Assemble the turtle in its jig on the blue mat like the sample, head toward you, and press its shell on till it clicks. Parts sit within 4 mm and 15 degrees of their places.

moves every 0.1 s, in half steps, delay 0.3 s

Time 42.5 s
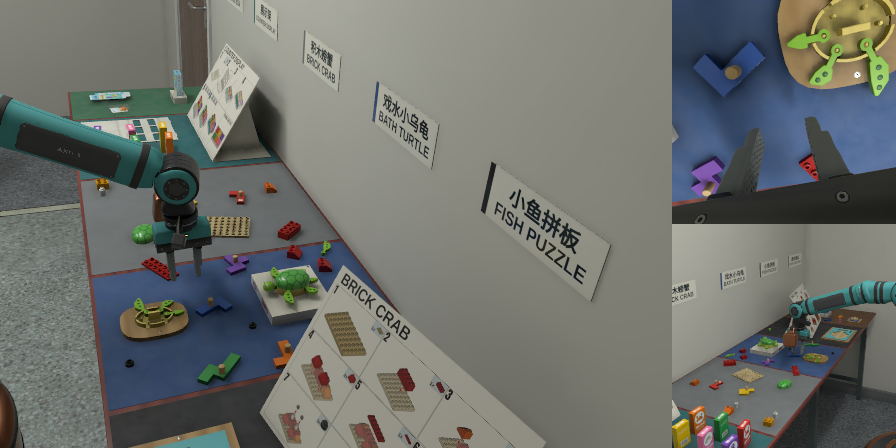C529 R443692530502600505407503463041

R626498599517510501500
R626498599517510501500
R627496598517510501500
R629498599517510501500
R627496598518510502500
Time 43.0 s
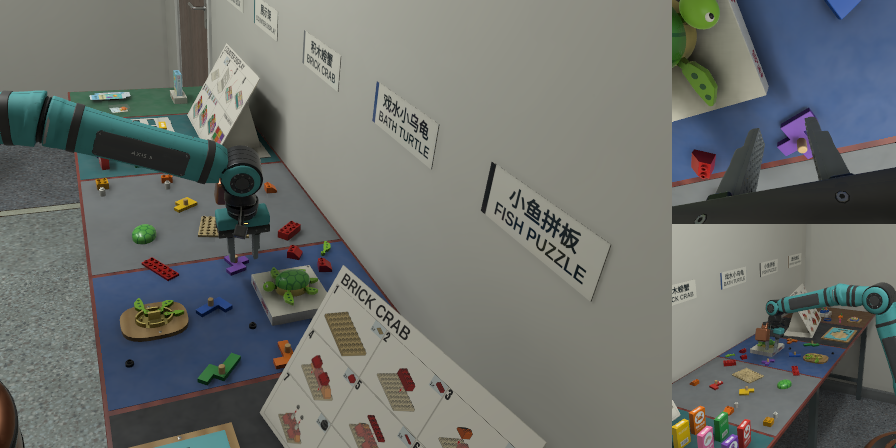C529 R472692551501599517404506471041

R626498596518510502500
R619498591517510504500
R603500579514508501500
R579504563511506500500
R548510540507504499500
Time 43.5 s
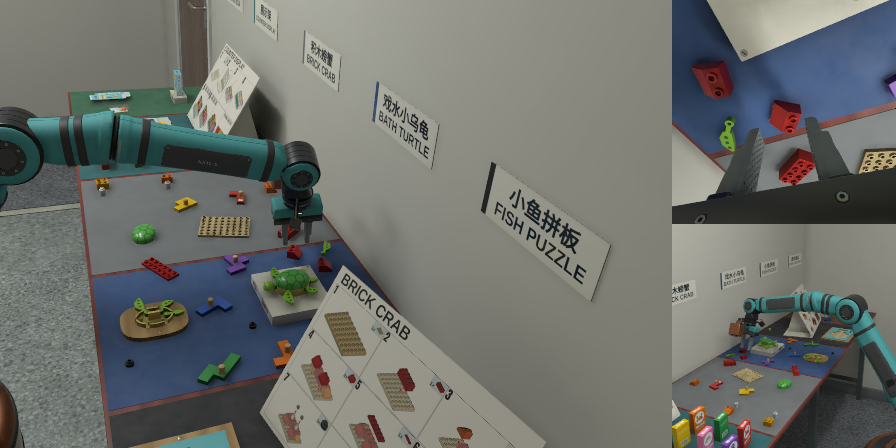C529 R497692571500596528403506478041

R523518519
R507514507501502499500
hold
hold
hold
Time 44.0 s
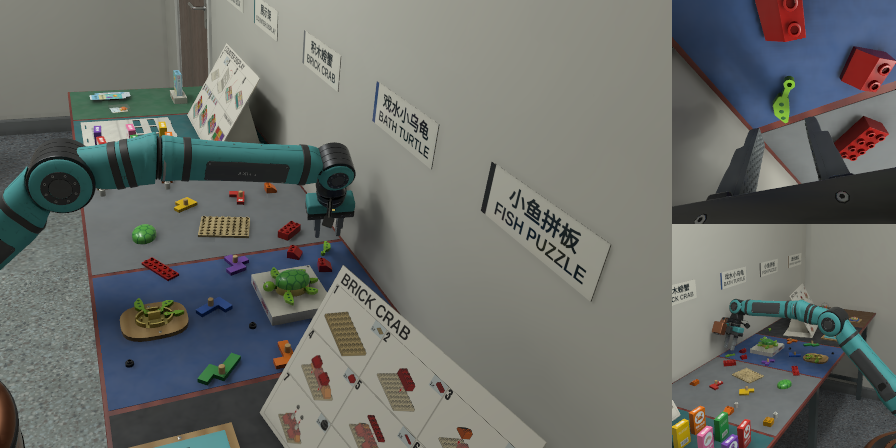C529 R514695583500594534402506483041

R497500500
R497504500500498500489
R497514500
R497522500
R497530500
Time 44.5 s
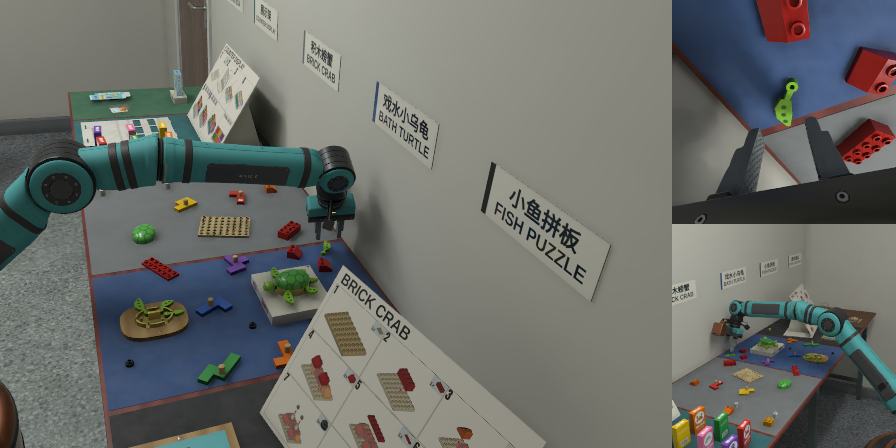C529 R514696583500594535402507484035

R497528500
R497522500
R499512501
hold
R497500500
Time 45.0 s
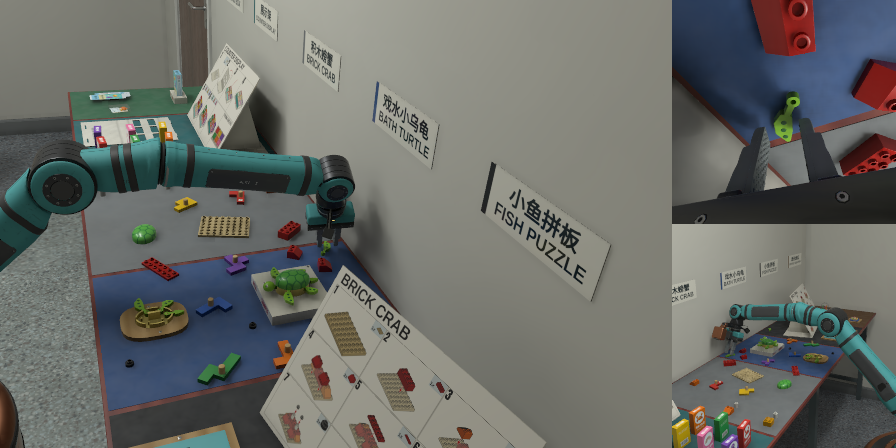C529 R514703583500594535402506483030

R497498500500500500480
hold
hold
hold
hold
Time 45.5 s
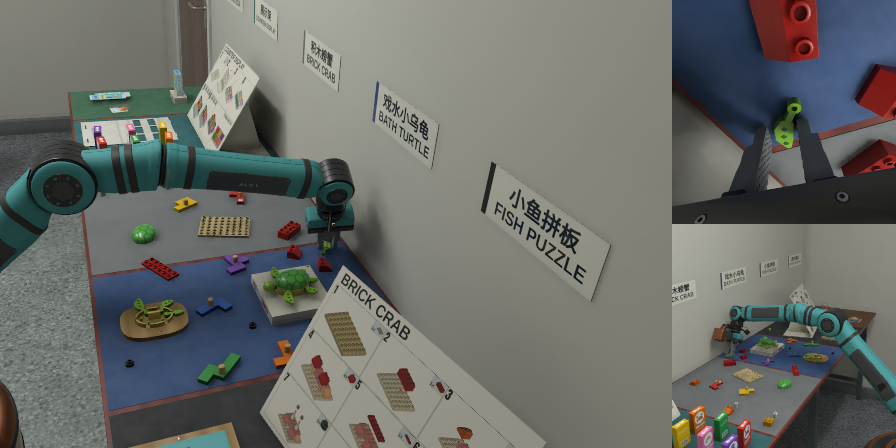C529 R514704583500594535402506483017

hold
R497488500
R497476500
R492452497499506501500
R481436491497512503500
R456438475494530508500
R429454462488548514500
R402474443485568519500
